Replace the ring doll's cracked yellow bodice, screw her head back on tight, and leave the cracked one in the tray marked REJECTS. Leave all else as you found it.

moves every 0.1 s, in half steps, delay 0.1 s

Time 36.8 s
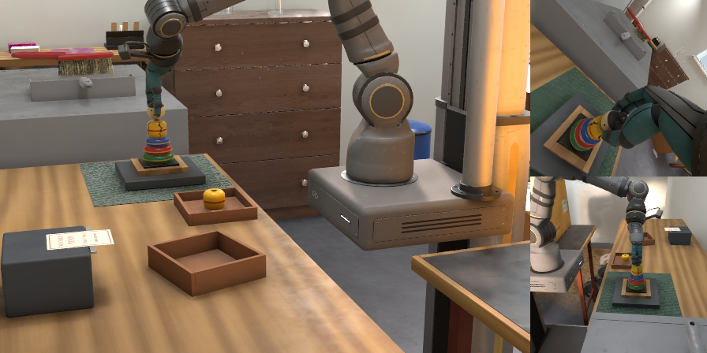C515 R447571644500600500458500591028t513519604i520560605m505559605e534502634

R501500497500366500500
R501500497498372501500
R499500498498382501500
R498500501499394503500
R497500503501400502500
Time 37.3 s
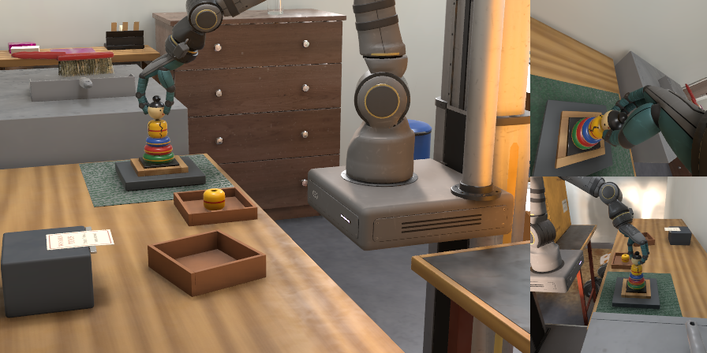C515 R447571643501600500404501527028t513519604i520560605m505560605e547499636

R497502503501400502500
R496500501498396501500
R496500500496390501500
R497500497496380501500
R497500497496368501500
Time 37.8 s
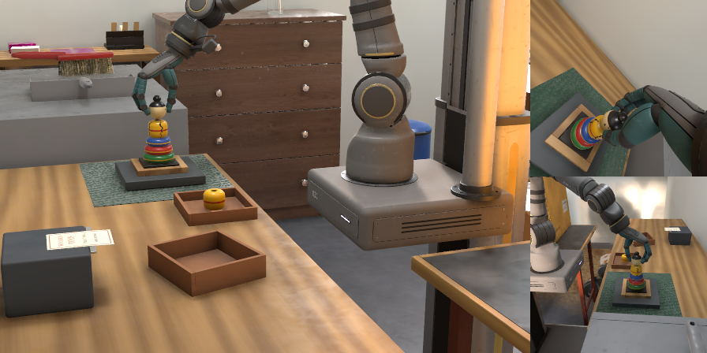C515 R447571644501600501410501457028t513519604i520560605m505560605e541500640

R497500497496362501500e407538557
R497500499496368500500
R498500501496392500500
R500498500497424499500
R500494500497456499500
